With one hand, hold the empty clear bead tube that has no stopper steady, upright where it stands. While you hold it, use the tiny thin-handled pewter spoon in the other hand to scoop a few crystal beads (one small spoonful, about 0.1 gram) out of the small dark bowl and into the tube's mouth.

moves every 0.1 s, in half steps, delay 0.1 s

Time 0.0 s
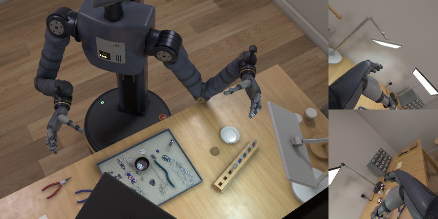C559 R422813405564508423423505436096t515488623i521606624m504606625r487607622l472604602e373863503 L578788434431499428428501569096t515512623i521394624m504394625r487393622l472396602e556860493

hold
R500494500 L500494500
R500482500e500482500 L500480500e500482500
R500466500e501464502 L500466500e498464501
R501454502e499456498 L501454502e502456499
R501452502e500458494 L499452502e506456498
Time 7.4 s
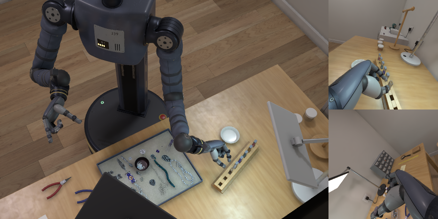C559 R422795405564508423423505436072t515488623i515606624m506543574r490540566l479539559e373845503 L576855402556567451434500425009t515471625i515437626m506456575r490460566l479461560e523853481

L515522488
L515518486
L513516488
L511512493
L507506496
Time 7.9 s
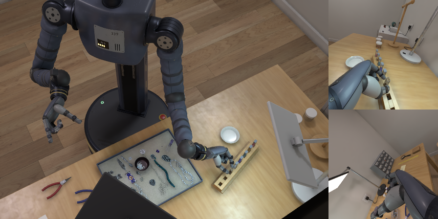C559 R422795405564508423423505436072t515488623i515606624m506543574r490540566l479539559e373845503 L579860399556567451434500425009t515471625i515437626m506456575r490460566l479461560e524852479

L503502497
hold
hold
Lt500494500i500505500
Lt500493500
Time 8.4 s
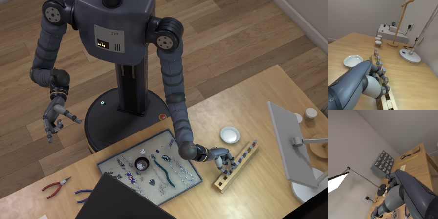C559 R422795405564508423423505436072t515488623i515606624m506543574r490540566l479539559e373845503 L580861399556567451434500425007t515469625i515438626m506456575r490460566l479461560e524852479

Lt500494500i501506500
Lt500498499i500503499
Lt500494498i501507498m500500499r500500499l500500499
Lt501490496i502511496m500500497r500500497l501500497
Lt501487496i502512496
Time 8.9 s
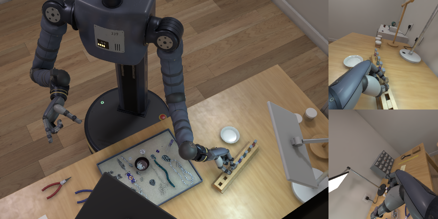C559 R422795405564508423423505436072t515488623i515606624m506543574r490540566l479539559e373845503 L580861399556567451434500425002t515466625i516441626m506456574r490460565l478461559e524852479

Lm500500497r500500497l501499497
Lm500500497r500500497l501500497
Lm500500497l500500498
Lm500500497r500500497l500500498
Rt500504501i500496501 L500498500
Rt500512502i500489502 L500488500m500500497r500499497l500499498
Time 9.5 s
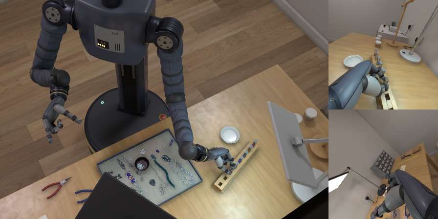C559 R422795405564508423423505436071t515488623i515605624m506543574r490540566l479539559e373845503 L580861399556567451434500425002t515465624i516442626m506456568r490460560l479460554e524852479

Rt500511501i500487501 L500474500
Rt500511499i500487495 L500466500m500500497l500499498
Rt500509494i500489490 L500462500m500500497r499499499
Rt500511487i501488483 L494466502502502499500
Rt501511484i501490487 L489472505502506499500
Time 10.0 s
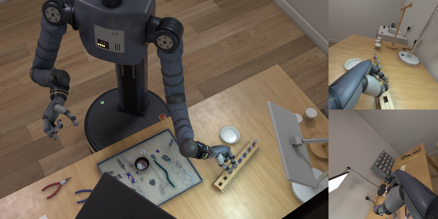C559 R422795405564508423423505436045t515504623i515585620m506543574r490540566l479539559e373845503 L580854399555567451434500425002t515465624i516442626m506456565r490459557l478459552e525851477

Rt501511488i501490493 L482482509500518500500t502488496m500499499r500499499l500499499e510506528
Rt501513494i501490499 L477490513500530500500e514510552
Ri501488500 L471496514500534500500e512510561
Rt501510499i501489500 L467500515498536501500e514508565
Ri501495500 L466500513498536501500e528504565
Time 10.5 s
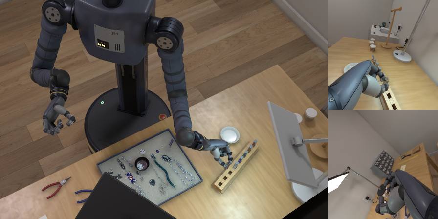C559 R422795405564508423423505436015t517524607i517565608m506543574r490540566l479539559e373845503 L573850401543568440418500442002t515465624i516441626m507455563r490458556l478458551e528853490

Rt500505500i500496500 L468500513500536500500e531500562
Rt500506500i500498500 L468500513500536500500e525496562
Rt500499499i501494498m500500499r500501499 L467500515500536500500e523494562
Rt500499500i500499500m500501500r500501500 L467500515500536500500e523492560
Rt500500499i500498499m500501500 L467500515500534500500e527488559
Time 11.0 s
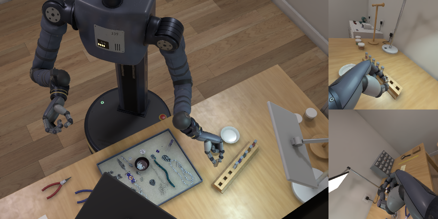C559 R422795405564508423423505436004t517532606i518559608m506543574r490540566l479539559e373845503 L564850404522567429405500470002t515465624i516441626m507455563r490458556l478458551e534853503

Rt501507497i501494497m500500498r500500498l500500498 L468500513500534500500
Rt500502500i500501500m500500501r500499500l500500501 L468500513500536500500
Rt500503499i500498499m500500499r500500499l500500499 L468500513498536501500
Rt500499502i499504502m500500501r500500501l500500501 L466500513498536501500
Rm500500501 L466500513500536500500e544468548
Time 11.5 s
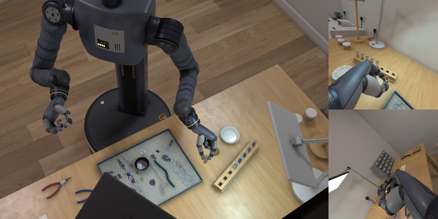C559 R422795405564508423423505436000t518535605i519557606m506544573r490540565l479539559e373845503 L553850408495567426400500507002t515465624i516441626m507455563r490458556l478458551e543847521

L466500513500536500500e549464543
L466500513501536502500e546462539
L466500513501536502500e545458535
L466500513500536500500e548456531
L466500513500534500500e548454524
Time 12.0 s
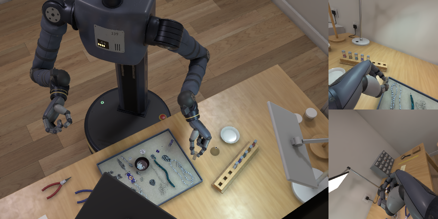C559 R422795405564508423423505436002t518534606i518559608m506544574r490540566l479539559e373845503 L542850412470567433409500541002t516465624i516441626m507455563r490458556l478458551e556836531

L466500513500534500500e549452520
R500502500 L466500513498536501500e551450513
R505510503503500503500 L466500513499536502500e554448506
R514518505508500508500 L464500514501536502500e553446498
R522530506514500515500 L464500512500536500500e551444490
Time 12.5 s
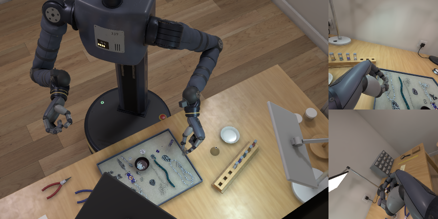C559 R423796405564509424423505436002t518534606i518559608m506544574r490540566l479539559e373846503 L533850416450567444425500566002t516465624i516441626m507455563r490458556l478458551e567825534

R531542508519500518500 L466500511500536500500e551442482
R536550509522500521500 L464500512500534500500e551442476
R538552510525498522500 L464500512500534500500e549444468
R538552510525498522500 L462500512500536500500e549440460
R538554510525500524500 L462500512500536500500
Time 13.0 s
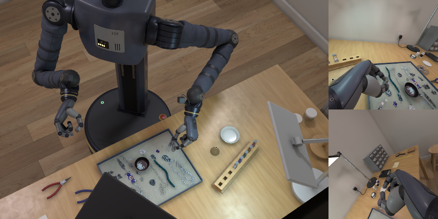C559 R432811408560537429423504437002t518534606i518559608m506544574r490540566l479539559e378845499 L521850421434567466455500589002t516465624i516441626m507455563r490458556l478458551e584806526

R541554512525500524500 L462502514500536500500
R541554512525498522500 L462500514501536502500
R538554510523498523500 L462500512501536502500
R538554510523500523500e532496473 L462500512500536500500
R540554510525500522500 L460500513500536500500e516458429
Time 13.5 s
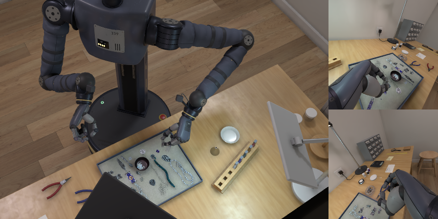C559 R443827412549564441422501437002t518534606i518559608m506544574r490540566l479539559e387845493 L510851425426567491488499599002t516465624i516441626m507455563r490458556l478458551e593790508

R538552510525498522500 L460500513500534500500e508474440
R532544510522498519500 L468500511500528500500e504478445
R527534507517500516500 L474502509500524500500e503478451
R524532506514500515500 L477502508500522500500e499478452
R529540509517498516500e515500494 L477508506500518500500e498486453
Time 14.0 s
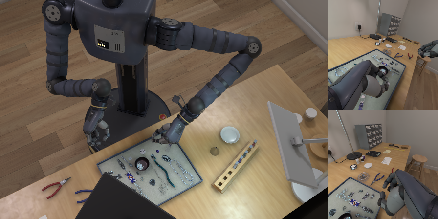C559 R451839415536581454423499437002t518534606i518559608m506544574r490540566l479539559e395844488 L501851429426567511514499599002t516465624i516441626m507455563r490458556l478458551e594785495

R536548511522498519500e527484470 L481520505500516500500e495506466
R538550510525500522500e525472454 L488530503
R536548509522500521500e522466451 L497536503498504501500
R531540506519500518500e518470460 L501534502
R525530508516500514500e518474468 L499526502
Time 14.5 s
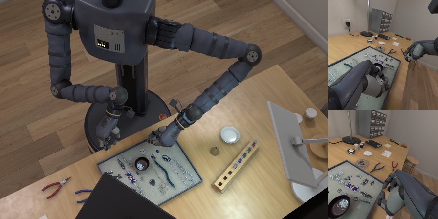C559 R460853418520594471423497436002t518534606i518559608m506544574r490540566l479539559e401839479 L498857430428567519525500597002t516465624i516441626m507455563r490458556l478458551e593788488

R516522506511500509500e512480476 L498516501e496514501
R509516504508498506500e506486484 L498510501t501490497r500499500e499506496
R504508501e504492491 Lt501496499i501505499e499502498
L500500500t500501500i500499500r500501500
Lt500502500i500498500r500501500
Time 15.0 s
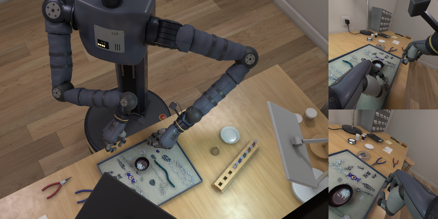C559 R464859419512597481424496435002t518534606i518559608m506544574r490540566l479539559e405834473 L497862431428567519526500597003t516466624i516441626m507455563r490457556l478458551e592793490

Lt500503500i500497500
Lt500503500i499496500
Lm500500501r500500501l500500501
Lm500502504r500500503l500502504
Lm500503505r500501503l501503504
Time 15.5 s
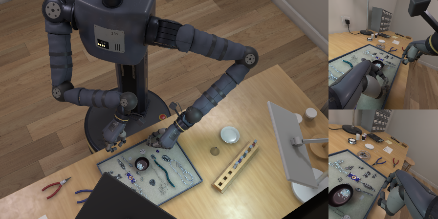C559 R464858419512597481424497435002t518534606i518559608m506544574r490540566l479539559e405834473 L497862431428567519525500597009t515470624i515436626m507455563r490458557l478458551e592793490

Lm500500505r500501506l500501504
Lm500500504r500501505l501500503
Ll500500503
Lm500500502r500500502
Lm500500502r500500502l500500502
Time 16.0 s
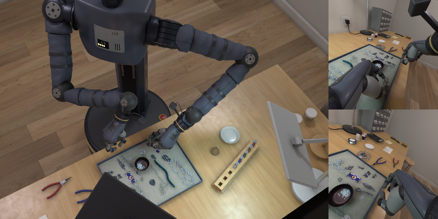C559 R464858419512597481424497435002t518534606i518559608m506544574r490540566l479539559e405834473 L497862431428567519525500597009t515470624i515435626m507457570r490460564l478461558e592793490

R505512495e503496495 Lm500500502r500500502
R513530488e505488488 L498500501m499500502
R521544484e507482481 Lm499500502l501500501
R524550483e510478476
R521546484e511478478 Lm500499502
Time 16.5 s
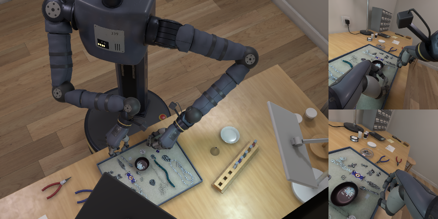C559 R468867416512597481424496435002t518534606i518559608m506544574r490540566l479539559e406830470 L497862431428567519525500597009t515470624i515435626m506457573r490460566l479461559e592793490

R513538488e509488489
R507530494e506500500
R502522499
R500516500
R500510500
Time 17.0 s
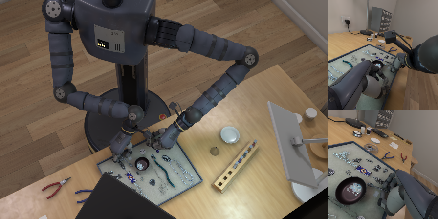C559 R470875414512597481424497435002t518534606i518559608m506544574r490540566l479539559e408829469 L497862431428567519525500597009t515470624i515435626m506456574r490460566l479461559e592793490

R498508501
hold
Ri500501500
L500500500
hold
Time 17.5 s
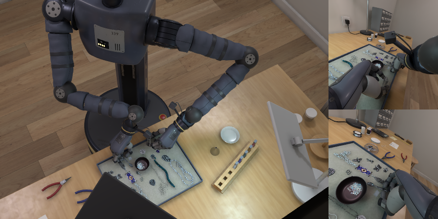C559 R470875414513597480424497435002t518535605i518560607m506544574r490540566l479539559e408830469 L497862431428567519525500597009t515470624i515435626m506456574r490460566l479461559e592793490

Rt499500502i500499501 Lt500498500i501504500
R498508499t499504502i500496501 Lt500495500i501507500
Li501507500
Rt500503501i501495500 Lt500495500i501507499
Ri501494499 Lt500498499
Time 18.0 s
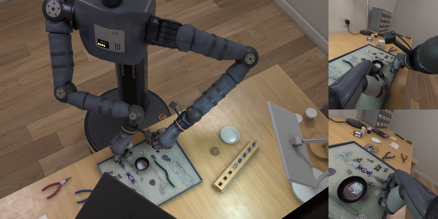C559 R471875415513597480424497435000t517537606i519556608m506544574r490540566l479539559e408830469 L497861431428567519525500597003t515467625i516441626m506456575r490460566l479461559e592793490

Lt500493498i501508497m500500497r500500498l500500498
Rt500498500i500499499 Lt500492497i501508497r500500497
Rt500501499i500498498m500500498r500500499l500500499 Lt501490497i501508497m500500497r500500497l500500497
Ri500497498m500500497r500500497l501500497 Lt501491498m500500497r500500497
Rt500503499m500500497 Lm500500497r500500497l501499498
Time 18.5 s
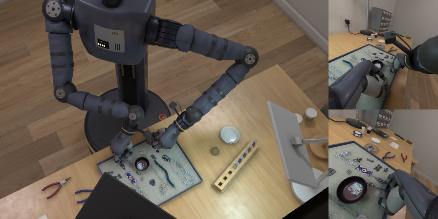C559 R470875414513597480424497435000t517537605i519553607m506544573r490540565l479539559e408830469 L497861431428567519525500597002t515466624i516442626m506456571r490460563l479460557e592793490

Rm500500497r500500497l501501497 Lm500500497r500500497l501499498
Rm500500497r500500497
Rm500500497r500500497l500500498 Lm500500497r500499498l500500498
Rm500500497r500500497l500500498 Lt501491497i501509497m500500497l500500498
R496502499m500500497r500501498l500501498 Lt501487496i502513496m500500497r500499498
